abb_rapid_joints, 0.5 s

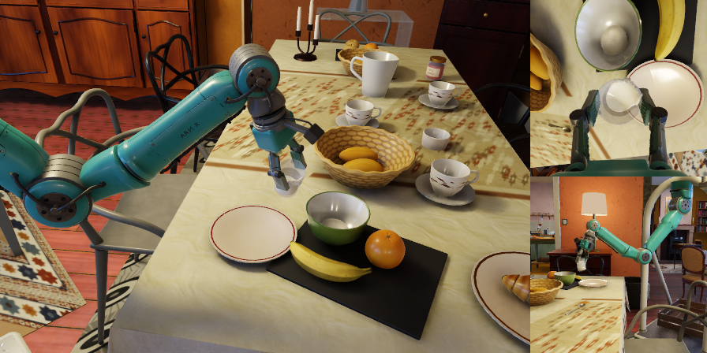R joints 34 33 93 3 -106 52, 890 -372 156, 31 -14 -94, -95 -13 -30, 53. Camera 348 -816 595, 61 58 -54, 70 -72 2
MoveAbsJ [33.5,33.2,92.6,3.4,-106.0,51.8], vmax, fine, tool0;
g_MoveTo 53.1;

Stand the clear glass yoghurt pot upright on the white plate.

MoveAbsJ [27.0,23.2,103.9,-15.2,-104.5,38.8], vmax, fine, tool0;
g_MoveTo 43.5;
